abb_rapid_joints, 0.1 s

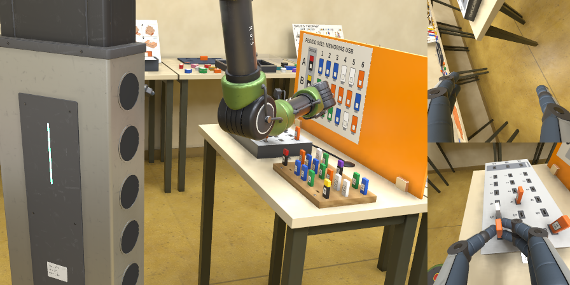R joints 17 8 86 60 -104 24, 584 -188 842, 60 48 -64, 63 -77 1, 3, tips 0 -10 144, 12 11 146, -12 10 145. L joints 0 -9 119 0 -104 0, 510 221 865, 72 0 -69, -69 0 -72, 126, tips 0 75 145, 12 -74 147, -12 -74 147. Torso joints 623. Base. Camera -800 -544 1263, 89 34 -31, 37 -93 5
T_ROB_R: MoveAbsJ [17.3,7.9,86.4,60.1,-104.1,24.5], vmax, fine, tool0;
T_ROB_R: g_MoveTo 2.9;
T_ROB_R: Set_thumb [0.0,-9.6,144.1];
T_ROB_R: Set_index [11.5,10.6,146.0];
T_ROB_R: Set_middle [-11.5,10.3,145.5];
T_ROB_L: MoveAbsJ [0.1,-8.5,118.7,0.1,-103.9,-0.1], vmax, fine, tool0;
T_ROB_L: g_MoveTo 126.1;
T_ROB_L: Set_thumb [0.0,75.2,145.4];
T_ROB_L: Set_index [11.5,-74.1,146.5];
T_ROB_L: Set_middle [-11.5,-74.1,146.5];
Set_torso [623.4];
Set_base [0.0,0.0,0.0];

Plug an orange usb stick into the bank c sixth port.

T_ROB_R: MoveAbsJ [17.3,8.1,84.7,59.8,-103.6,22.8], vmax, fine, tool0;
T_ROB_R: g_MoveTo 0.0;
T_ROB_R: Set_thumb [0.0,12.3,131.9];
T_ROB_R: Set_index [11.5,-8.1,137.2];
T_ROB_R: Set_middle [-11.5,-10.1,135.0];
Set_base [0.0,-0.1,0.0];
